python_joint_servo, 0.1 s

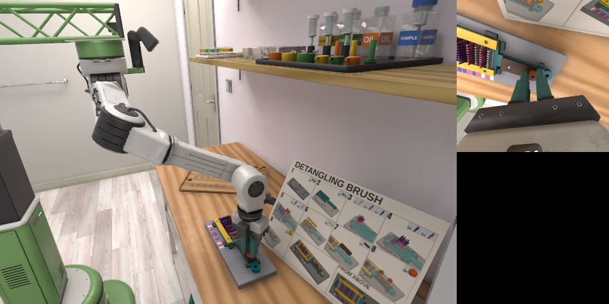R joints 90 85 -119 90 85 -61 149, 652 -458 61, 0 0 -100, 55 -84 0, 18. Torso joints 535. Base. Camera 412 -997 620, 30 87 -38, 94 -34 -4
arm.servo_j([1.569, 1.491, -2.081, 1.566, 1.482, -1.066, 2.605])
arm.gripper.move(0.018)
torso.move(0.535)
base.move(0.000, 0.000, 0.000)

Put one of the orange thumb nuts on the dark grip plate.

arm.servo_j([1.574, 1.476, -2.072, 1.564, 1.465, -1.072, 2.802])
arm.gripper.move(0.033)
